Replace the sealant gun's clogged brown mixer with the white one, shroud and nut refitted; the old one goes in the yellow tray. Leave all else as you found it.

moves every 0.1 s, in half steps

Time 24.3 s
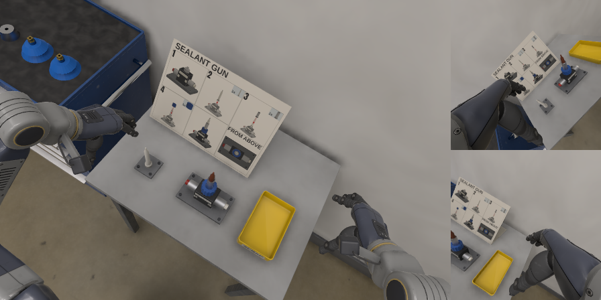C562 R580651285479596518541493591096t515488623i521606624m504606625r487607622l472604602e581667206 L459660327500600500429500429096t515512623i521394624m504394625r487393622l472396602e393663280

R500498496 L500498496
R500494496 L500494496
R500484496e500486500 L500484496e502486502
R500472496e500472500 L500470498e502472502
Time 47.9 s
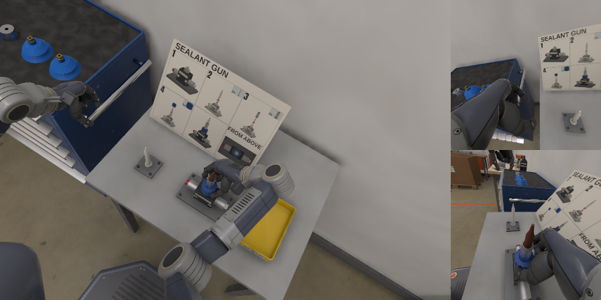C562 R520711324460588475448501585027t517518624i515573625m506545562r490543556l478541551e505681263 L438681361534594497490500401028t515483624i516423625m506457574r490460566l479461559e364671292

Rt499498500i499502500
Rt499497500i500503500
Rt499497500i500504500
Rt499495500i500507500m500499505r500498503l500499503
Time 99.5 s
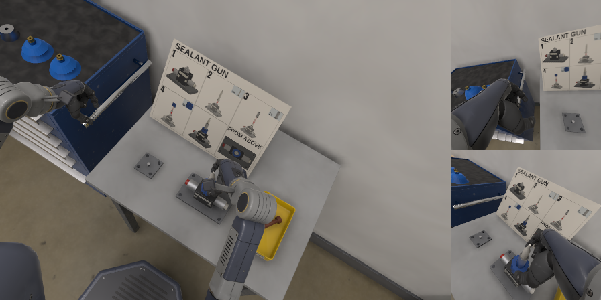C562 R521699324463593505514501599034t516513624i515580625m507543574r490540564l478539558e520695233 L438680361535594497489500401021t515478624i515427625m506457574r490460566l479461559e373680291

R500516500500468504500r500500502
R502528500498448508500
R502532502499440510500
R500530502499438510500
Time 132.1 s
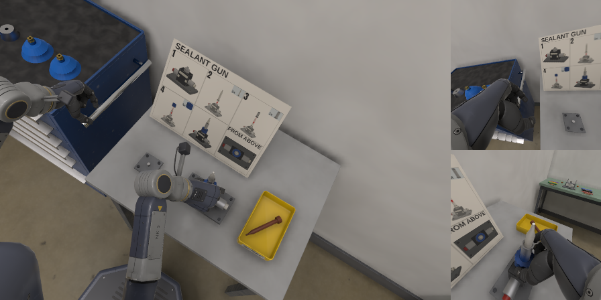C562 R520712323516588544593500464024t517519624i520572626m506544563r490543556l478542551e480689237 L437680361535594497489500401021t515478624i515427625m506457574r490460566l479461559e373680291

R500496498500534500500
R498496498500534500500
R500496498500534502500
R500496498500534502500
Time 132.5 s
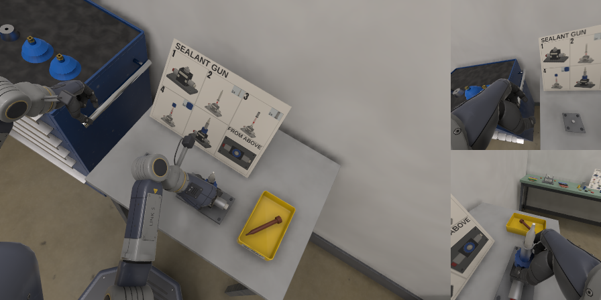C562 R520712324528589537580500440024t517519624i518573625m506544563r490543556l478542551e475684245 L437680361535594497489500401021t515478624i515427625m506457574r490460566l479461559e373680291

R500496498500534500500
R500496498500536500500t509532490i501469489
R500496498500536500500
R498498498500534500500
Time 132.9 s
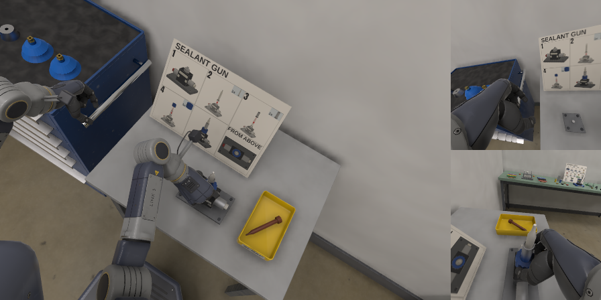C562 R521711324536588530565500424024t516520624i516573625m506544563r490543556l478542551e474678254 L437680361535594497489500401021t515478624i515427625m506457574r490460566l479461559e373680291

R496498496500534500500t511532490i504470490
R496498494500532502500
R492496495500522502500t503528491
R490496495500514502500t496524492i503472490
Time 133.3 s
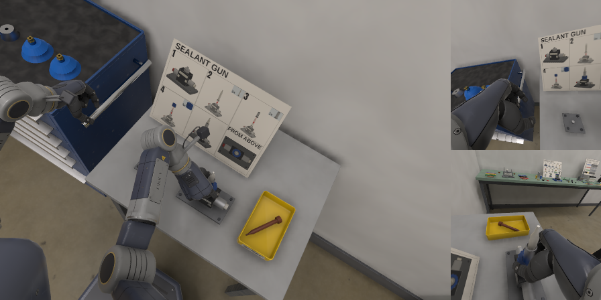C562 R522712324542588521544500410017t527526623i516570625m506544563r490543556l478542551e474673262 L438680361534594497489500401021t515478624i515427625m506457574r490460566l479461559e373680291

R488496493500512502500e495480518
R488496493500512502500t495523493e493478518
R488498493500512504500i504474491e497480516
R486498495498510504500t496523493i504475491e499484514
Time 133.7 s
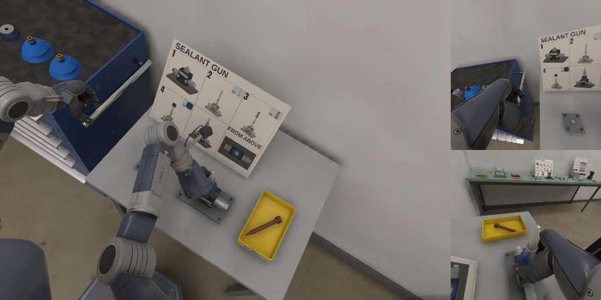C562 R522711324544588518536500407018t524524624i515569625m506545563r490543556l478542551e474669265 L438680361534594497489500401021t515478624i515427625m506457574r490460566l479461559e373680291

Rt495522494i503476492e499488510
Rt495521494
hold
R486498493t495521494i503476492
R486496493498504502500
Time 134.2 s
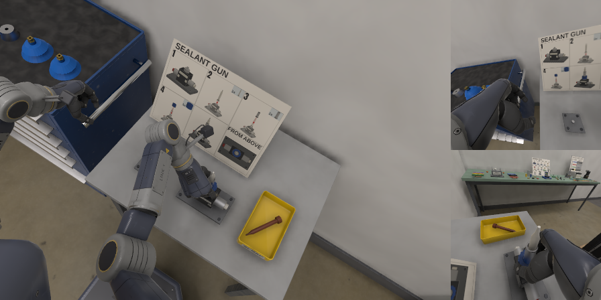C562 R522711324545588516534500406018t523524624i516569625m506545563r490543556l478542551e474668266 L438680361534594497489500401021t515478624i515427625m506457574r490460566l479461559e373680291

R486496495498516502500t494521494i503477492
R486496495498524504500
R484496495498526504500t493521494i501476491
R484496495498524504500
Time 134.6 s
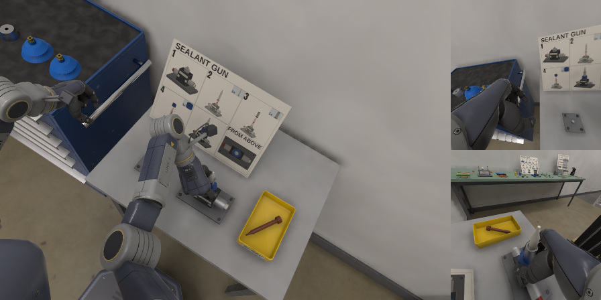C562 R522711324547588511522500402018t522524624i518569625m506545563r490543556l478542551e476664271 L438680361534594497489500401021t515478624i515427625m506457574r490460566l479461559e373680291

Rt495523493i501476491
R484498497
hold
hold
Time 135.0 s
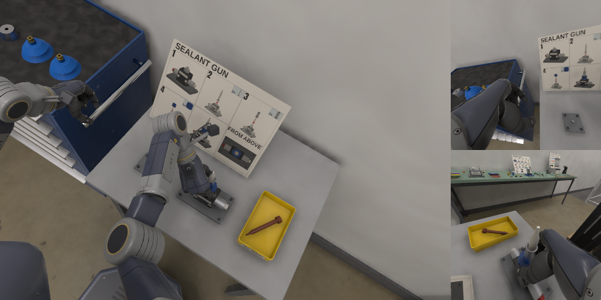C562 R522711323548587507514500401019t520523624i516569625m506545563r490543556l478542551e478663273 L438680361534594497489501401021t515478624i515427625m506457574r490460566l479461559e373680291

R482500495498486506500t497515497i501485496e481502487
R480500493498472506500t499502500i500497500e464510472
R480498493498478504500t499499500i500501500
Rt498497500i500502500m500501500
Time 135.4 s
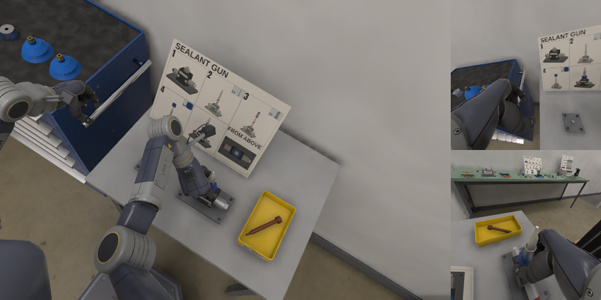C562 R522711323546588513526500403021t523522625i517571626m506545563r490543556l478542551e473665268 L438680361534594497489500401021t515478624i515427625m506457574r490460566l479461559e373680291

Rt497497499i500502499
Rt497496499i500503499m500500502r500499501l500499501
R498502496t495491500i499509500m500499505r500499502l500498504
Rt494491500i499510500m500500506r500498506l500499503
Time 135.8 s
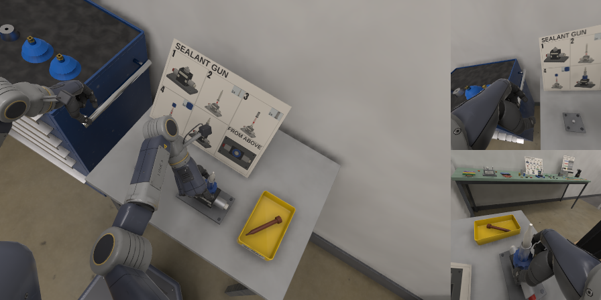C562 R519711323545588513528500404032t520515624i516578625m506545565r490542557l478541552e473665268 L437680361535594497489500401021t515478624i515427625m506457574r490460566l479461559e373680291

Rt496495500i499507500m500500506r500499504l501499506
Rt498499500i499501500m500500505r500497504
Rm500499505r500499505l501499504
R502500496l500500502
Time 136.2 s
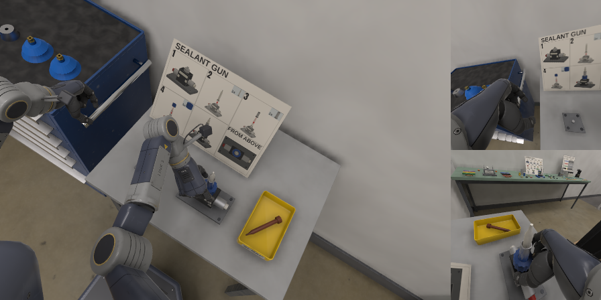C562 R519711323545589513528500404040t516510624i515584626m506544572r490539563l479539558e473665268 L437680361535594497489500401021t515478624i515427625m506457574r490460566l479461559e373680291

hold
Rl500500501
Rr500500501
hold
R488490493t499499500i500501500e488492499
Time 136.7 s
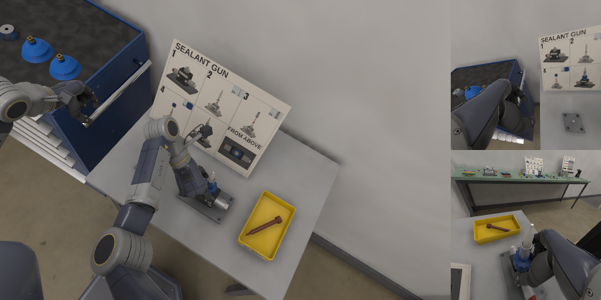C562 R519711323545589513527500404039t515510624i515584626m506544574r490540566l478539560e473665268 L437680361535594497489500401021t515478624i515427625m506457574r490460566l479461559e373680291

R467476488t500499500e466478494
R451462483500492500500e451480479
R443456480498478500500e449496459
R446456477498464502500
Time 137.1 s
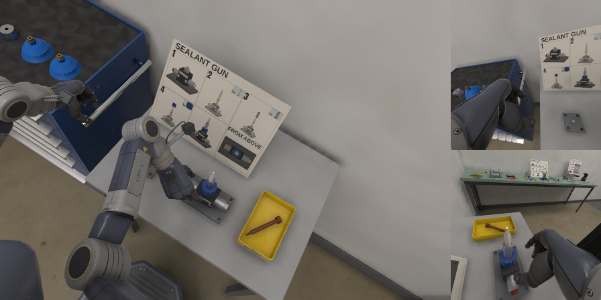C562 R508703320542589517539500408040t515509624i515584626m506544574r490540566l478539560e463662262 L437680361535594497489500401021t515478624i515427625m506457574r490460566l479461559e373680291

R459460481498450502500
R469466484496442502500
R473468486496442502500
R473470488496442502500e486528435
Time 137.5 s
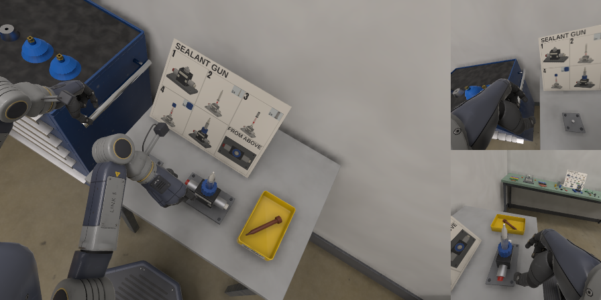C562 R500695317529590531574499433040t515509624i515584626m506544574r490540566l478539560e457669247 L437680361535594497489500401021t515478624i515427625m506457574r490460566l479461559e373680291

R473470488496440502500e490524438
R473470488496442502500
R475470488496442504500
R481478489496456502500
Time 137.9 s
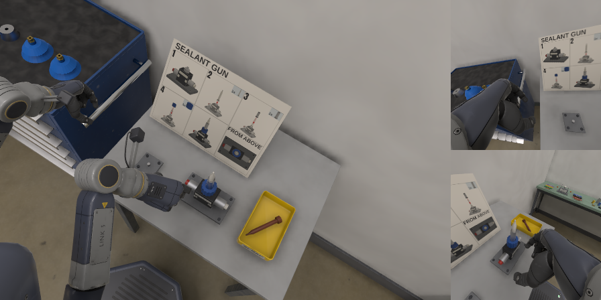C562 R494689316511592538596500471040t515509624i515584626m506544574r490540566l478539560e457675234 L437680361535594497489500401021t515478624i515427625m506457574r490460566l479461559e373680291

R492490493498480500500
hold
hold
hold
